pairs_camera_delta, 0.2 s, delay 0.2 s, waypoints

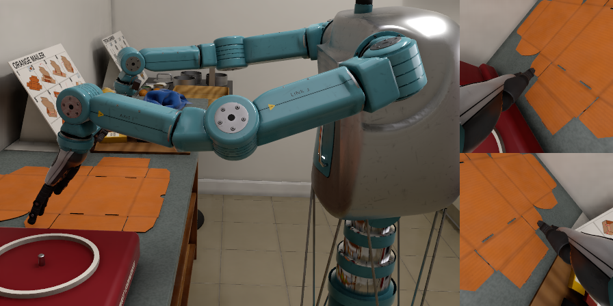R -287 -35 1406, 38 86 34, -92 39 5, 29, tips 57 104 74, 27 143 97, 4 153 103. L -289 112 992, 38 88 27, 92 -33 -20, 30, tips 56 -104 74, 27 -143 97, 4 -154 102. Base. Camera 1317, 4 -94 -33

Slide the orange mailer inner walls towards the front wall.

R: position x=+0 y=+9 z=+3 rotation rx=+0.2 ry=+0.0 rz=+0.2 grip=-1 thumb thumb_x=-1 thumb_y=+0 thumb_z=+0 index index_x=+0 index_y=+0 index_z=+0 middle middle_x=+0 middle_y=+0 middle_z=+0 | L: position x=+0 y=+9 z=+3 rotation rx=+0.1 ry=-0.1 rz=+0.4 grip=+1 thumb thumb_x=+0 thumb_y=+1 thumb_z=+1 index index_x=+0 index_y=+0 index_z=+0 middle middle_x=+0 middle_y=+1 middle_z=+1 | base forward=+0 left=+0 turn_left=+0.0
